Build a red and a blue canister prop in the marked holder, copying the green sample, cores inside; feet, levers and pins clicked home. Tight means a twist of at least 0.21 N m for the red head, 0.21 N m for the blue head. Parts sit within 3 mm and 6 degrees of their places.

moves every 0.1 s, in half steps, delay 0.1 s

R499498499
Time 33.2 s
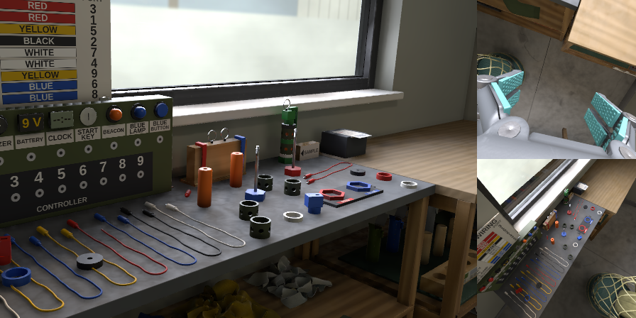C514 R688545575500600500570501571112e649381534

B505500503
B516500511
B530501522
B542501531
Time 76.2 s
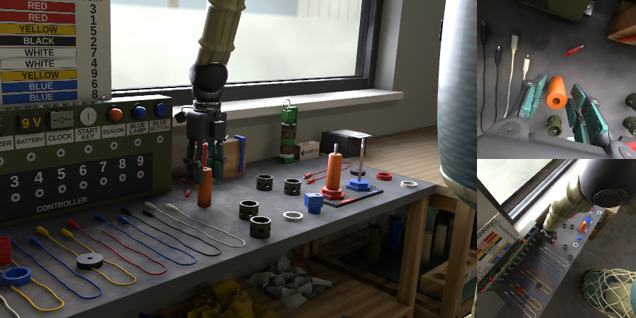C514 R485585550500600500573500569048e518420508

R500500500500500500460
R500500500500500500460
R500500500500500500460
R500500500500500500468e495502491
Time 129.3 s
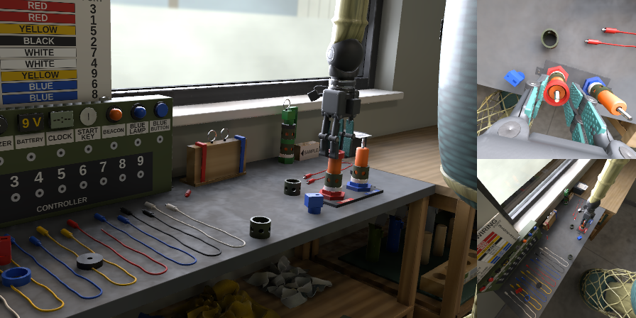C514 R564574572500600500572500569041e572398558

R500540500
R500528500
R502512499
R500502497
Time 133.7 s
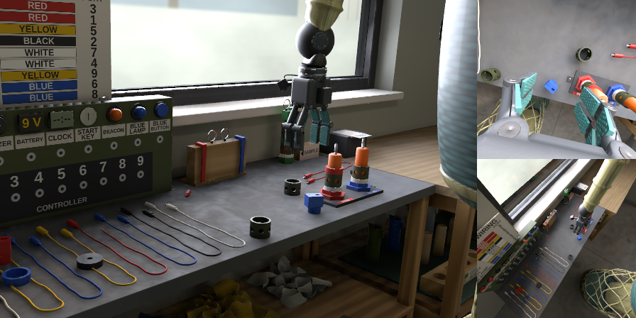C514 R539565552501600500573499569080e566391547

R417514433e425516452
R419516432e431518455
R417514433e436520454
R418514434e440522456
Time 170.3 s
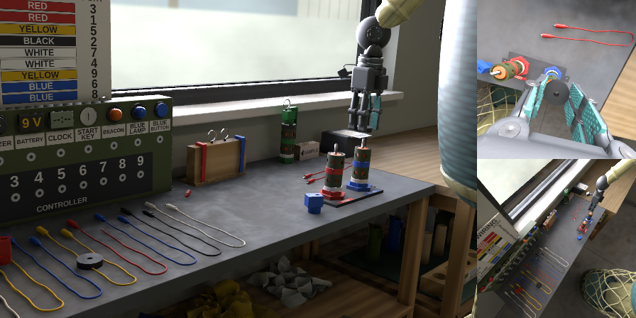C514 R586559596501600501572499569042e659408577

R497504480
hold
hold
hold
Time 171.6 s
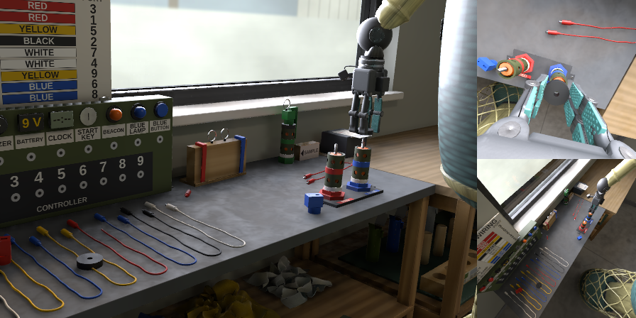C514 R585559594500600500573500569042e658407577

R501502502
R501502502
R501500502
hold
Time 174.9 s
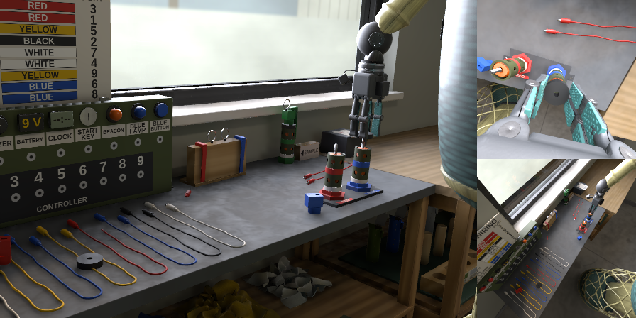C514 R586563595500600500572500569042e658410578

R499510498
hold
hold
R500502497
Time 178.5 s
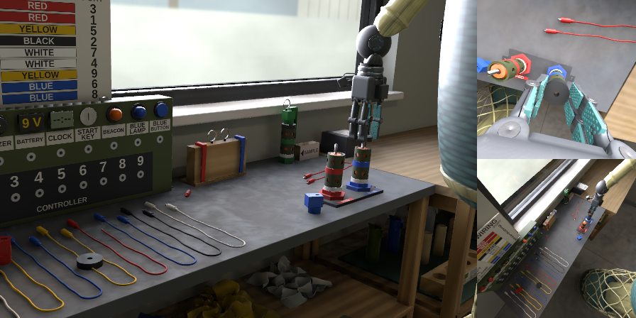C514 R586564595500600500573500569042e656410579

hold
hold
R499512498e501512507
R500526497
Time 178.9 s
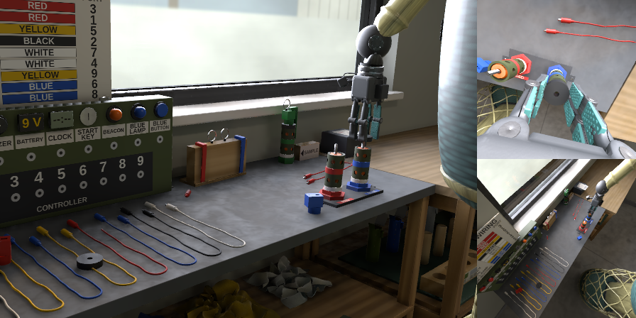C514 R586565594500600500573500569042e656411579

R500528497
R500520500
hold
R500502497
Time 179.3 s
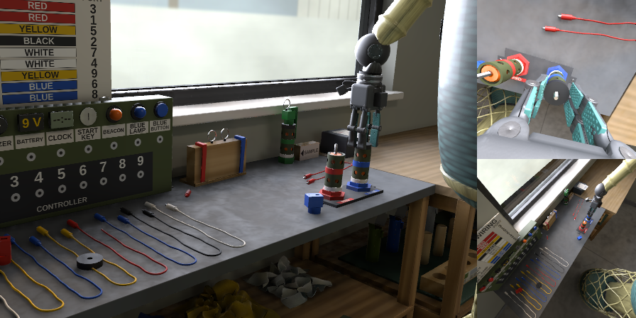C514 R586569595501600500573500569042e654414581

hold
hold
R500500500500500500500
hold
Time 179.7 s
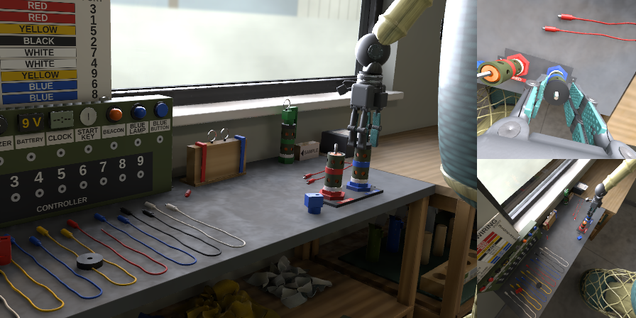C514 R586569595500600500573500569042e654413581

hold
R499500498
hold
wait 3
R500500500500500500538
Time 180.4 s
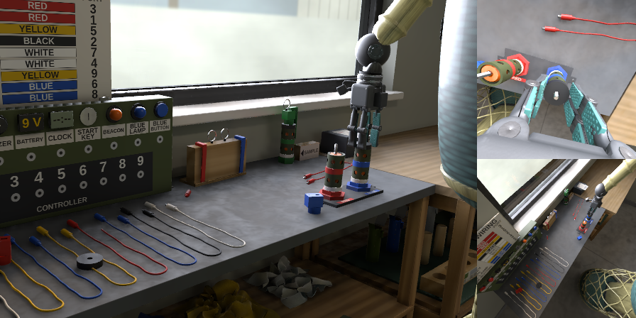C514 R586569595500600500573499569042e654413581

hold
hold
hold
hold
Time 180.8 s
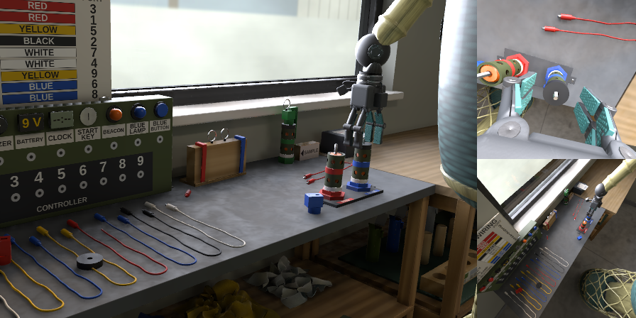C514 R586569595500600500573499569080e654413581

R494488492
R485472484
R469466471e488478491
R451470457
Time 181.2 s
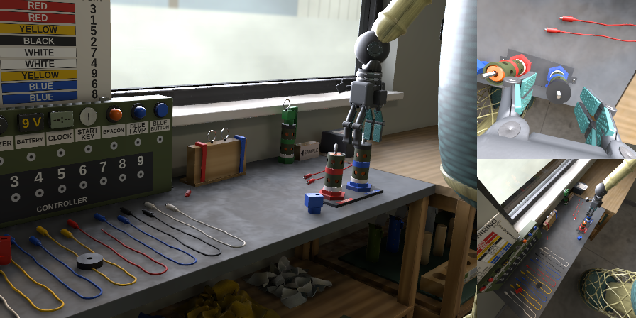C514 R583566593500600500573499569080e653410580

R437478445
R425490437e428486503
R420498430498500501500
R420500430
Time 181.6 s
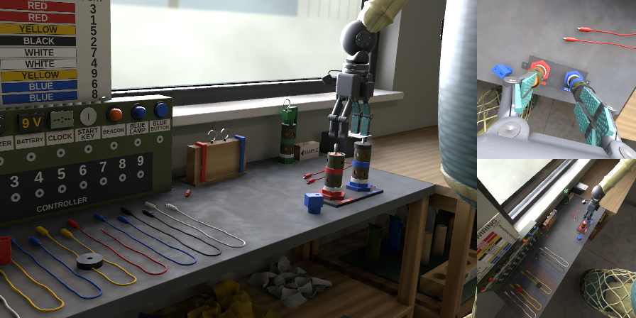C514 R569562580501600501573499569080e636406579

R421500432e406492497
R419500429e408496496
R419504429e403500492
R421512432e400504489
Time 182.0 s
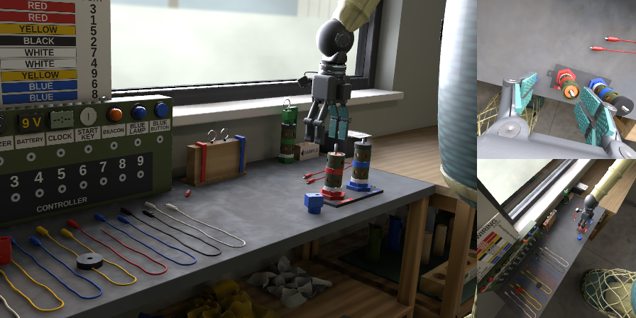C514 R552562564501600500573499569080e614404577

R421516435e399510485
R421518435e400512482
R420518433e399514478
R421518432e403516474
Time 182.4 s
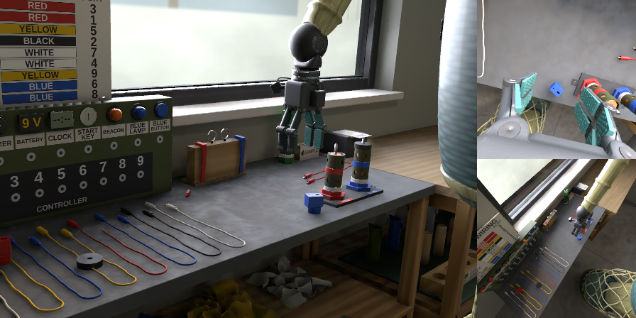C514 R535566550501600500573499569080e591406573

R421516432e407518472
R423516434e413518469
R421518432e412522465
R420520433e415524463
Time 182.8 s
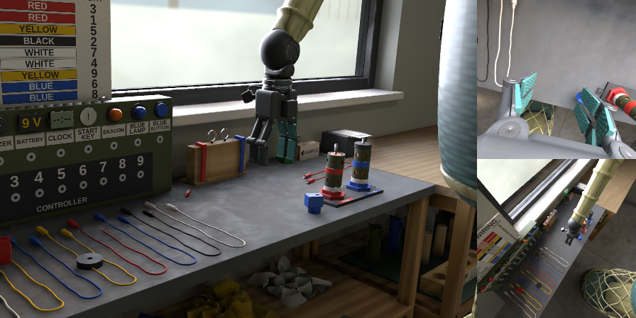C514 R518570534501600500573499569080e570411565

R421518435e419524462
R423518434e424526461
R421518432e425528460
R423518434e430530459
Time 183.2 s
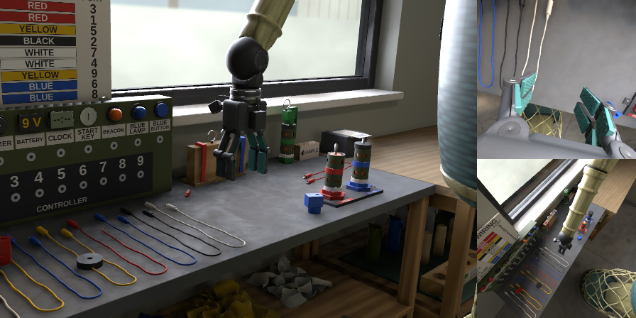C514 R501575519500600500573500569080e552417556

R421518435e433532456
R421518432e436536457
R421516432e439536454
R423518434e441536454
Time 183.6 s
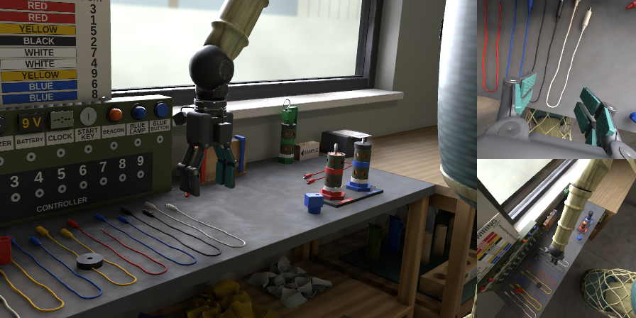C514 R484579504501600500573500569080e538424546

R423518434e443538453
R423518434e446542453
R423518434e449542451
R421518432e448546447
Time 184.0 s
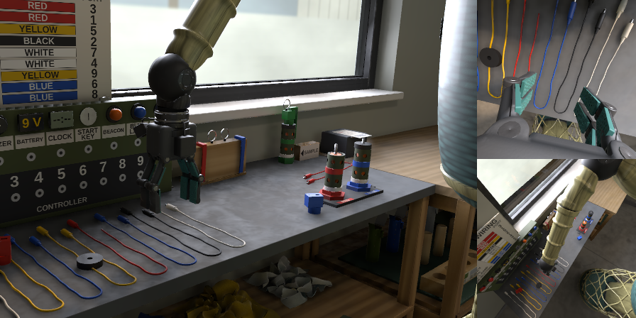C514 R467583489501600500573500569080e526434535

R421518435e452542446
R423518434e454546445
R428518437e459546448
R437516445e466542453
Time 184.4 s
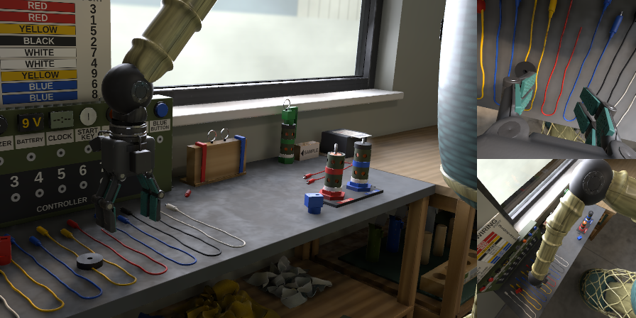C514 R451587474501600500573500569080e516444524

R451512460e476534466
R466506473
R483504485
hold
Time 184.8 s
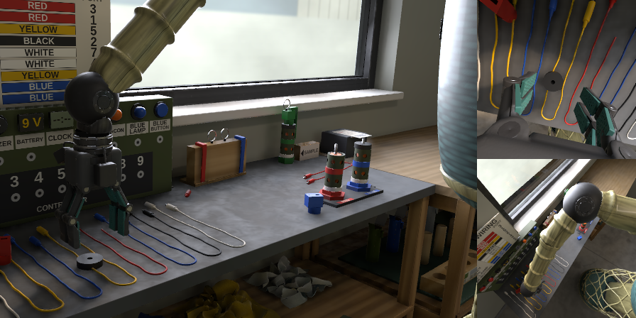C514 R441589466501600500573500569080e512450518

hold
hold
hold
hold
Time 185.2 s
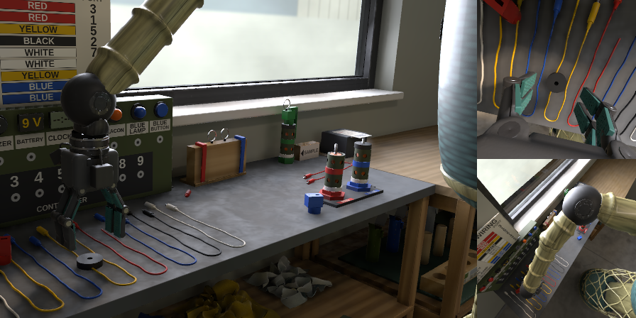C514 R441589466500600500573500569080e512449518

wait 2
R497512502500498500480
R495526504
R497536502
R496536501
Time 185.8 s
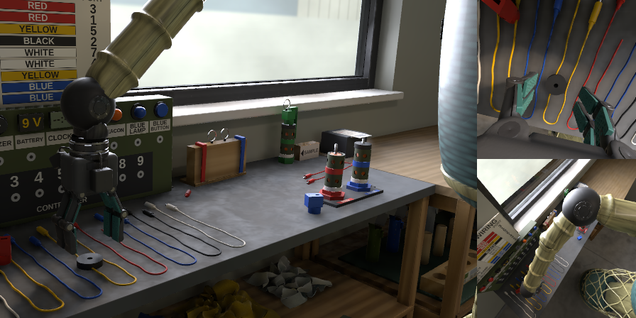C514 R440593466500600500572500569060e512453517

R499530498
R500520500
R500510500
R500502500
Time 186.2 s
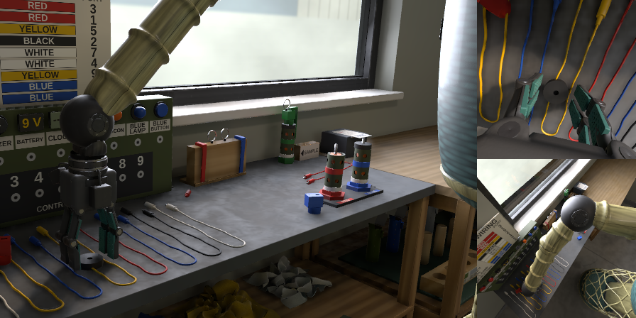C514 R440599466500600500572500569060e511457516

hold
hold
hold
R500500500500500500460
R500500500500500500460e501506504
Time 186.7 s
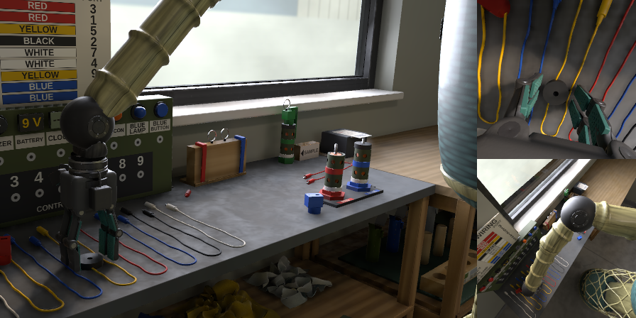C514 R440599466500600500572500569059e511457516

R500500500500500500460
R502500499500500500490
R502496499500500500490
R503478500500500500490
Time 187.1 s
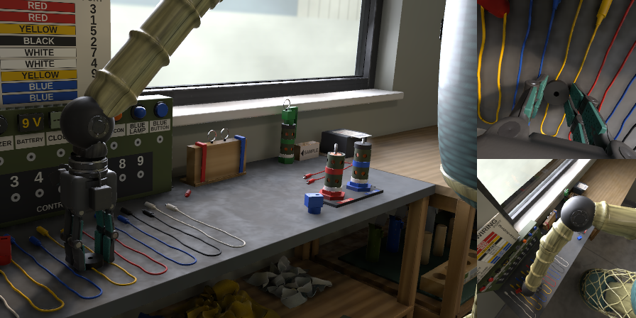C514 R440599466500600500572500569043e511457516

R508460507
R527456522e519454528
R549460540e529450543
R567468557e539448556
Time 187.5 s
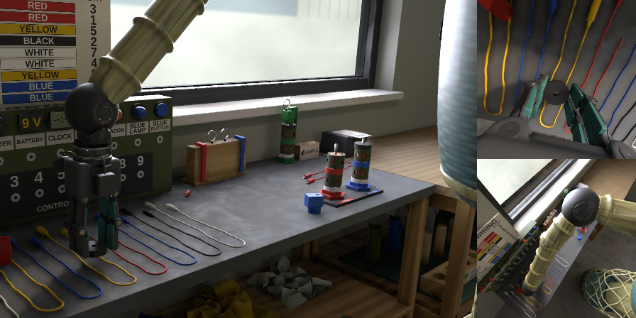C514 R444591470499600500572500569043e515447522

R577474566e544444557
R583476570e547446557
R584476569e550450557
R585478570e552452553
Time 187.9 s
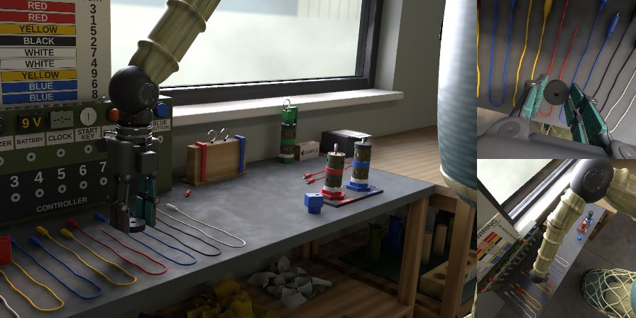C514 R461586484499600500572501569043e525435534

R584478569e555458554
R584478569e559456553
R584478572e559458550
R581478568e562464550
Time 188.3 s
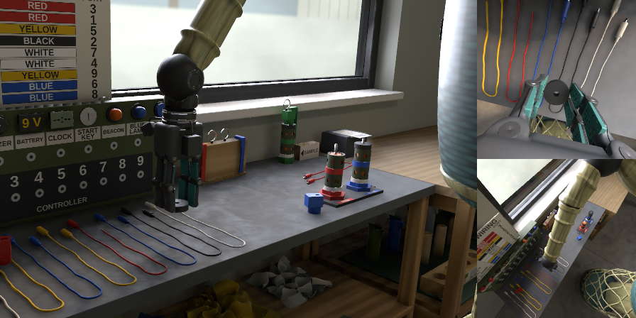C514 R479581500499600500572501569043e537425545

R581476568e567464549
R584478569e570464547
R584478569e573464545
R581478568e579466545
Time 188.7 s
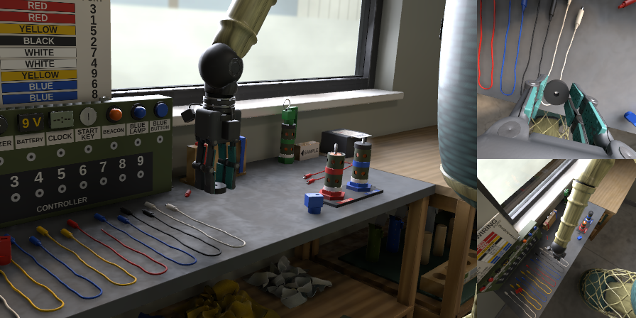C514 R497576515499600500572501569043e553416556

R581476568e582468543
R584476569e586470542
R583478567e588474541
R581478568e591478538
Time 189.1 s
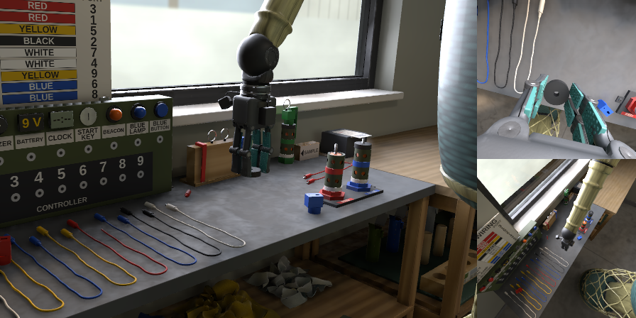C514 R515571531499600500572501569043e572410566

R583478570e597478536
R583478570e601480532
R583478570e605482527
R581476568e607484523
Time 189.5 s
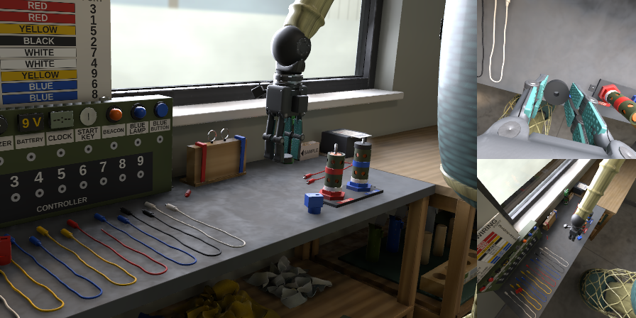C514 R533566546499600499572501569043e595406574

R581476568e610486521
R581478568e612490517
R581480568e611494509
R575484563e601498505
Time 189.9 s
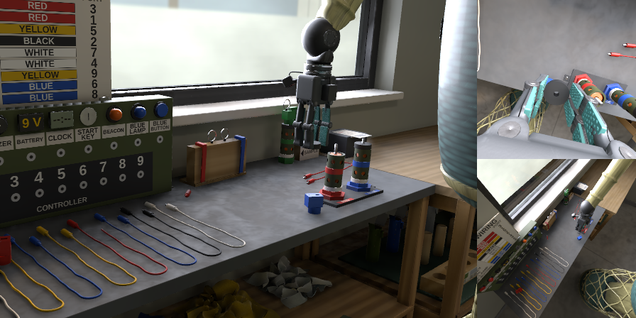C514 R551561562499600499572501569043e620404578

R565490553e581502503
R546496540e554502501
R528500526e531502501
R513500513
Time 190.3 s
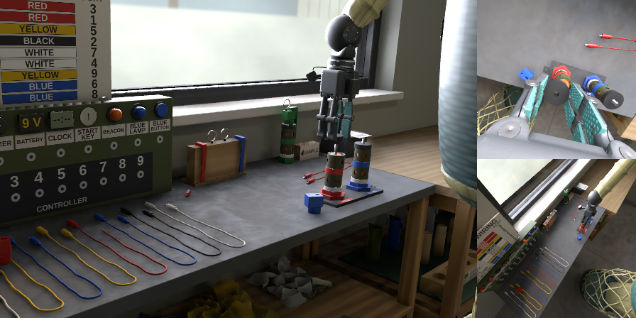C514 R563559572499600499572501569043e634404579

R504500505
hold
hold
hold
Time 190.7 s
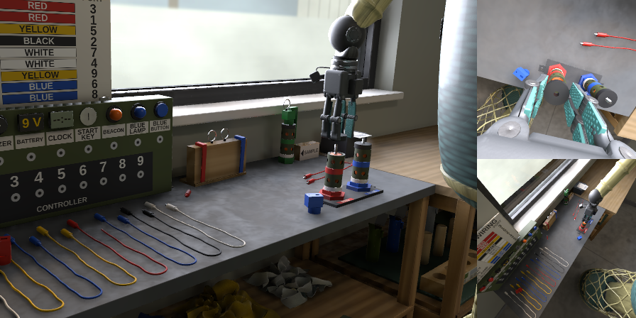C514 R564560574500600500572500569043e635404579

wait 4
R498498497
hold
hold
hold
R499508498
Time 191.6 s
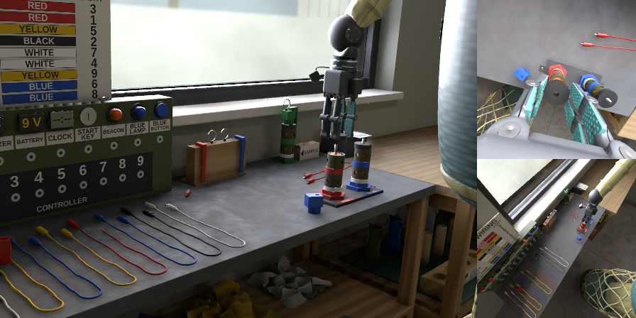C514 R564559573500600500572500569043e634404579

R499516498
R499516498
R499510498
R502508499
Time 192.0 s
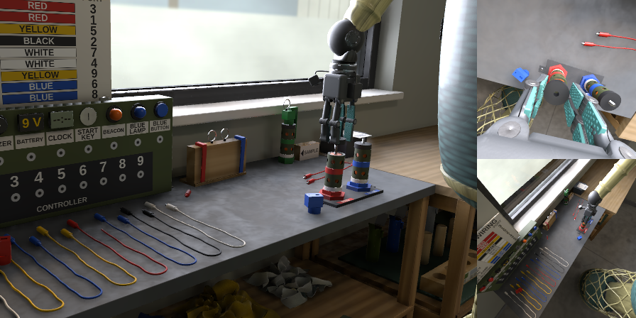C514 R564563573500600500572500569043e632406579

R502508499
hold
hold
R502498499
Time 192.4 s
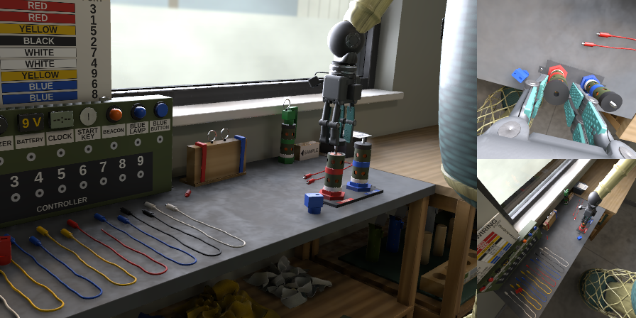C514 R564563573500600500572500569043e631405579

R502488499e516498498
R499480498e519494495
R500478497e513490495
R499486498e508492497
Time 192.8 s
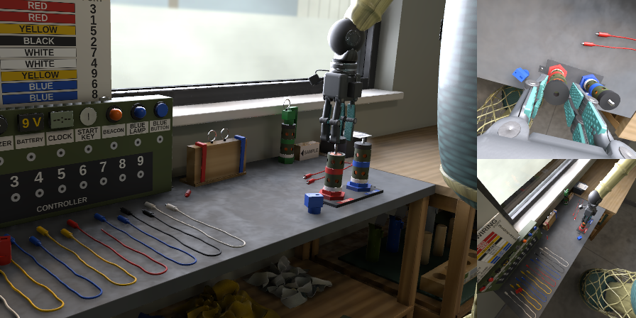C514 R564560573500600500572500569043e634404578

hold
hold
hold
hold
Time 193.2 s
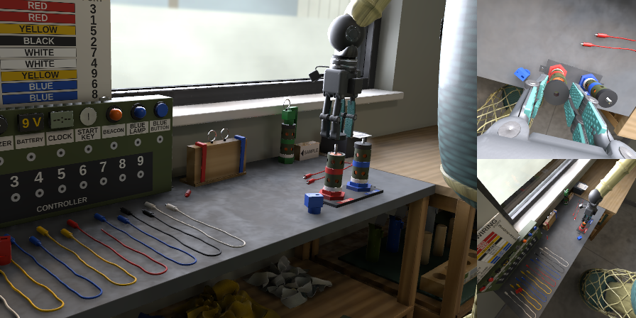C514 R564559573500600500572500569043e634404578

hold
hold
hold
hold
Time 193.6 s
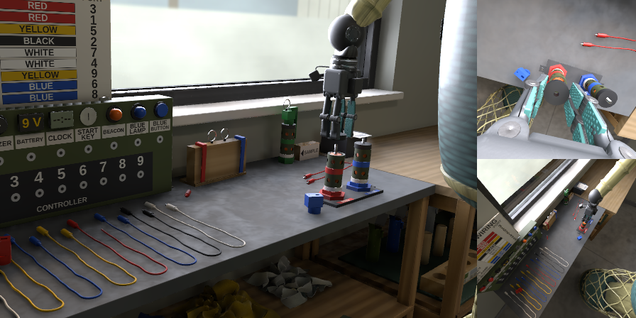C514 R564559573500600500572500569043e634404578

R502508499
R502516499
R499516498
R499512498
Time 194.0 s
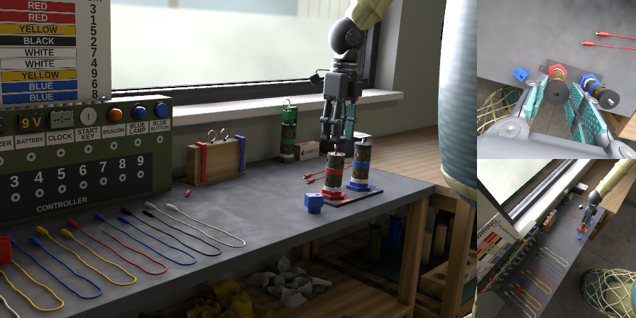C514 R564562573500600500572500569043e632405579

R502510499
R502510499
hold
hold
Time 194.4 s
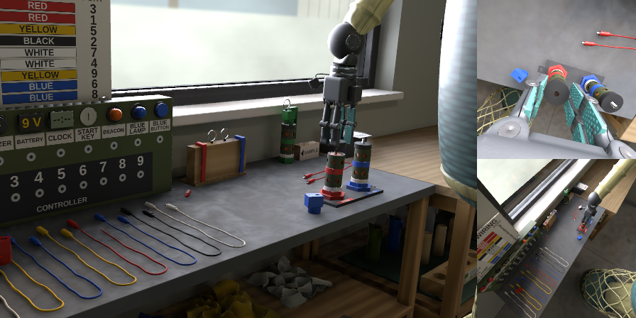C514 R564564573500600500572500569043e631406580

hold
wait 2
R500512497e497510505
R500524497e489518509
R500524497e486516508
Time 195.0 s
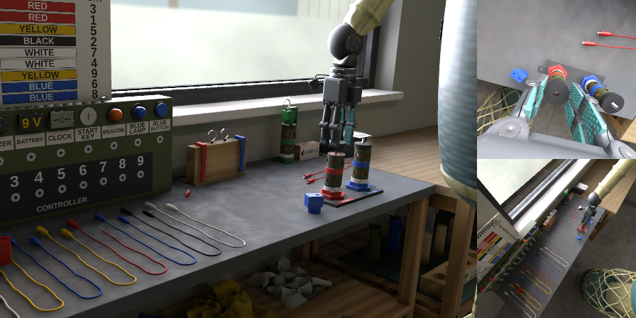C514 R564566573500600500572500569043e629408581

R500518497e488512507
Re492508503
R500502497
hold
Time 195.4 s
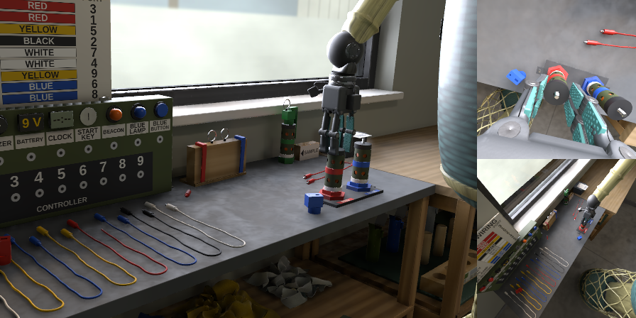C514 R564569573500600500572500569043e628409581

hold
R499500498500500500500
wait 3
R500498500500500500527
hold
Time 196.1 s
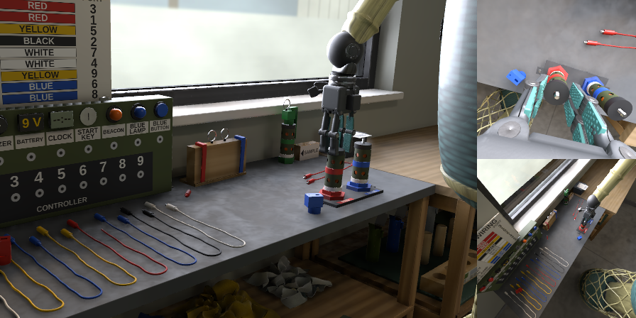C514 R564569573500600500572500569043e628409581

hold
R500500497
hold
hold
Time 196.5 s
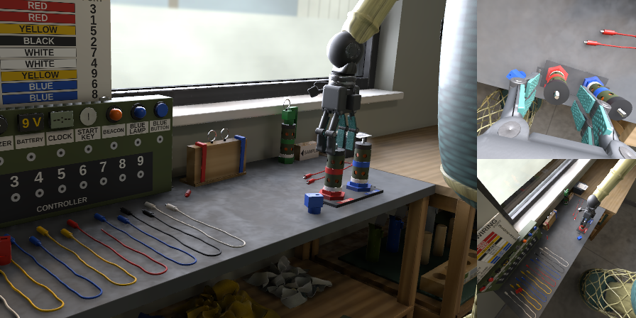C514 R564569573500600500572500569070e628409581

R499492498
R498478494500496500500
R495468487500488500500
R487466477500472500500e508484491
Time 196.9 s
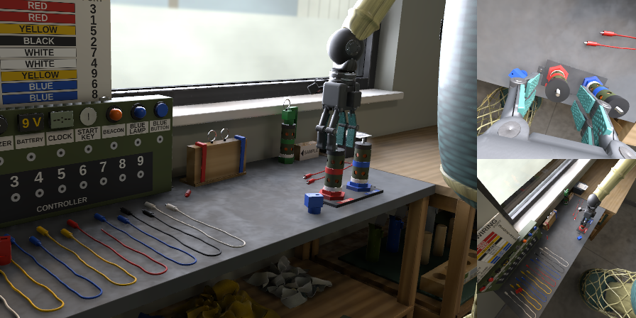C514 R563565572500600500569500572070e629406580

R480474468500458500500e498490494
R475486458500450500500e482494496
R474498457500446500500e469498499
R475502458500448500500e464502500
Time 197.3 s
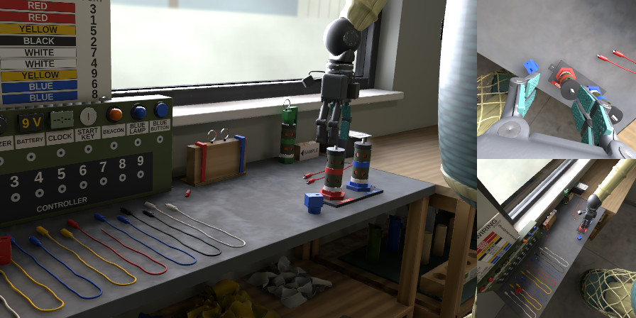C514 R559562564500600500539500592070e626405579

R475508458500450500500e460506501
R475522458500448500500e450514504
R475540458500448500500e435526508
R476564460500452500500e420542512
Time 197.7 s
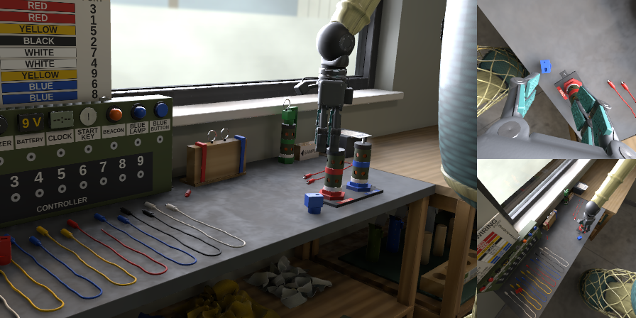C514 R554567555500600500500500600070e614408579

R479576466500456500500e419552513
R483570472498464501500
R488556479498472501500
R493540485501482502500
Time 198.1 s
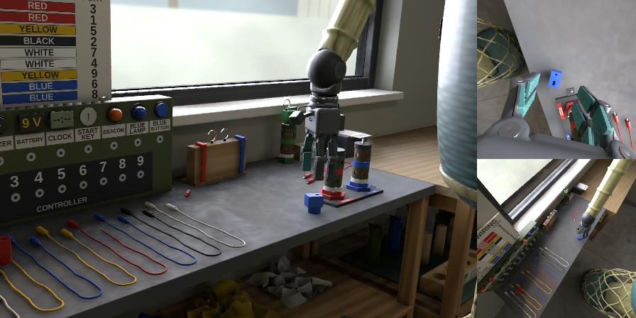C514 R550582549501600500472500596070e598418581

R497524490501490502500
R498510494
hold
hold
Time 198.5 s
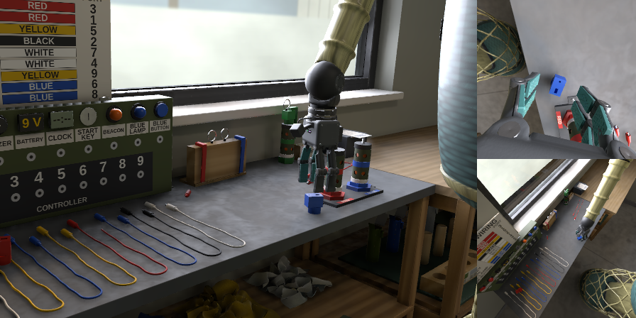C514 R549585548500600500468500595070e595421581

hold
hold
R500510500500504500474
R501522502500510500500
R501534502500510500500
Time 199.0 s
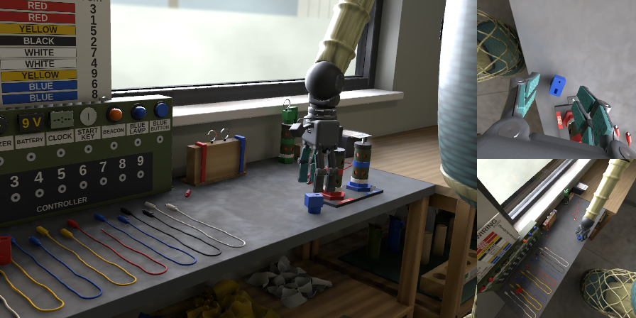C514 R549586548500600500470500595064e595424582

R500540503
R498534501500502500500
R499522498
R500510497
